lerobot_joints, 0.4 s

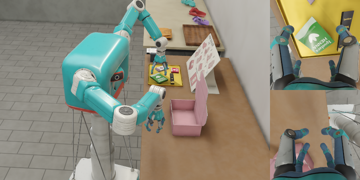R joints 78 55 -77 121 -94 83 128, 375 -177 150, 1 0 -100, -69 72 -1, 44, tips 0 -29 124, 29 0 123, 0 29 123, -29 0 124. L joints 34 113 -73 124 -91 46 75, 249 519 78, 1 -1 -100, 62 78 0, 120, tips 0 67 123, 67 0 123, 0 -67 123, -67 0 123. Torso joints 466. Base. Camera 586 -1328 1174, -22 80 -56, 96 28 2
{"right_j1.pos": 78.2, "right_j2.pos": 55.2, "right_j3.pos": -76.7, "right_j4.pos": 121.1, "right_j5.pos": -94.0, "right_j6.pos": 82.8, "right_j7.pos": 128.1, "right_grip.pos": 35, "right_thumb_x.pos": 0.0, "right_thumb_y.pos": -28.5, "right_thumb_z.pos": 123.5, "right_index_x.pos": 28.8, "right_index_y.pos": 0.0, "right_index_z.pos": 123.3, "right_middle_x.pos": 0.0, "right_middle_y.pos": 28.9, "right_middle_z.pos": 123.3, "right_ring_x.pos": -28.6, "right_ring_y.pos": 0.0, "right_ring_z.pos": 123.6, "left_j1.pos": 34.3, "left_j2.pos": 112.8, "left_j3.pos": -72.5, "left_j4.pos": 123.9, "left_j5.pos": -90.6, "left_j6.pos": 46.1, "left_j7.pos": 75.0, "left_grip.pos": 95, "left_thumb_x.pos": 0.0, "left_thumb_y.pos": 67.1, "left_thumb_z.pos": 123.4, "left_index_x.pos": 66.6, "left_index_y.pos": 0.0, "left_index_z.pos": 123.4, "left_middle_x.pos": 0.0, "left_middle_y.pos": -66.6, "left_middle_z.pos": 123.1, "left_ring_x.pos": -66.7, "left_ring_y.pos": 0.0, "left_ring_z.pos": 123.0, "t1.pos": 466.2, "forward.pos": 0.0, "left.pos": 0.0, "turn_left.pos": 0.0}

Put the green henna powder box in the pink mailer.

{"right_j1.pos": 78.3, "right_j2.pos": 55.2, "right_j3.pos": -76.7, "right_j4.pos": 121.1, "right_j5.pos": -94.0, "right_j6.pos": 82.8, "right_j7.pos": 128.1, "right_grip.pos": 35, "right_thumb_x.pos": 0.0, "right_thumb_y.pos": -28.5, "right_thumb_z.pos": 123.6, "right_index_x.pos": 29.6, "right_index_y.pos": 0.0, "right_index_z.pos": 123.4, "right_middle_x.pos": 0.0, "right_middle_y.pos": 29.5, "right_middle_z.pos": 123.3, "right_ring_x.pos": -28.5, "right_ring_y.pos": 0.0, "right_ring_z.pos": 123.6, "left_j1.pos": 32.4, "left_j2.pos": 108.9, "left_j3.pos": -73.5, "left_j4.pos": 122.2, "left_j5.pos": -95.2, "left_j6.pos": 44.4, "left_j7.pos": 77.6, "left_grip.pos": 93, "left_thumb_x.pos": 0.0, "left_thumb_y.pos": 65.9, "left_thumb_z.pos": 123.4, "left_index_x.pos": 65.9, "left_index_y.pos": 0.0, "left_index_z.pos": 122.6, "left_middle_x.pos": 0.0, "left_middle_y.pos": -65.5, "left_middle_z.pos": 123.1, "left_ring_x.pos": -65.4, "left_ring_y.pos": 0.0, "left_ring_z.pos": 123.0, "t1.pos": 466.2, "forward.pos": 0.0, "left.pos": 0.0, "turn_left.pos": 0.0}
